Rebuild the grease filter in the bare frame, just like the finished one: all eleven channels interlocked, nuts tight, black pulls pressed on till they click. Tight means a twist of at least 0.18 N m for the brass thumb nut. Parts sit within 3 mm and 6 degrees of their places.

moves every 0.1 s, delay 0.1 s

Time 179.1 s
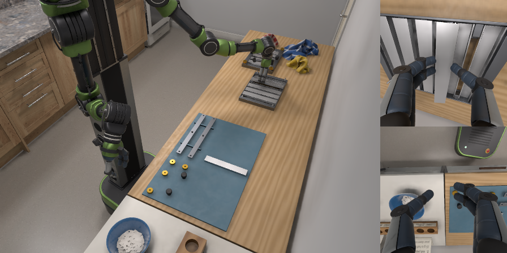C543 R426710421500600500538500593038t500472645i512527647m488527647e385692499 L606742615496597477546523586026t500522645i512478646m488478647e518670592

L498502500501500501500
L498503500502500502500
L499503500502500503500
L499504500501500503500
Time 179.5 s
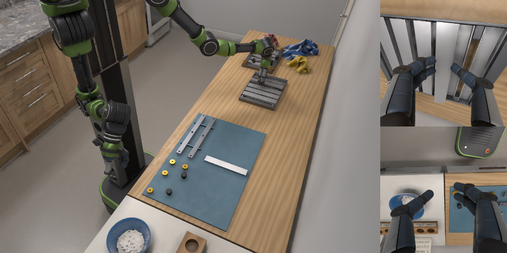C543 R427710421500600500538500593038t500472645i512527647m488527647e385692499 L606743615495597477546522586026t500522645i512478646m488478647e517670593

L499504499501500502500t500486496i500513496m500514496
L499504499t500489497i500510497m500510497
Lt500496499i500503499m500503499
Lt500501500i500499500m500499500
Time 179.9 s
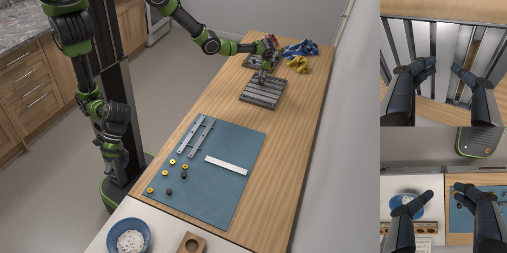C543 R427710421500600500538500593038t500472645i512527647m488527647e385692499 L606745615493597478545523586027t500522645i512478646m488478647e519668593

Lt500502500i500498500m500497500
Lt500502500i500497500m500497500
hold
L498499500t500501500m500498500
